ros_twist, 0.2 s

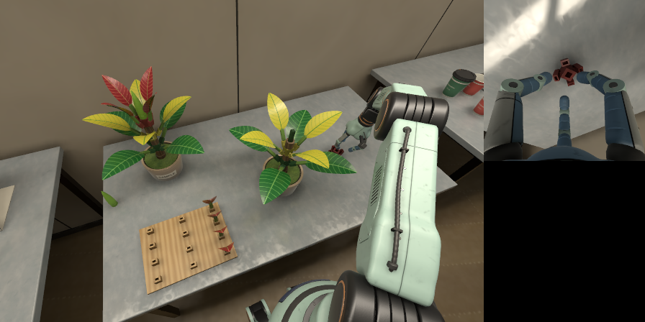R 490 -451 84, 13 9 -99, 85 50 16, 46, tips 0 -31 147, 27 15 147, -27 16 147. Base. Head -20 53. Camera 42 184 811, 57 -21 -80, -34 -94 0

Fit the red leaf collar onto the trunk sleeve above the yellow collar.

twist: {linear: {x: 0.000, y: -0.004, z: -0.049}, angular: {x: -0.02, y: 0.00, z: 0.01}}
gripper: {position: 0.046}
thumb: {thumb_x: 0.000, thumb_y: 0.000, thumb_z: 0.000}
index: {index_x: 0.000, index_y: 0.000, index_z: 0.000}
middle: {middle_x: 0.000, middle_y: 0.000, middle_z: 0.000}
cmd_vel: {linear: {x: 0.000, y: 0.000}, angular: {z: 0.00}}
head: {pan: 0.00, tilt: 0.00}
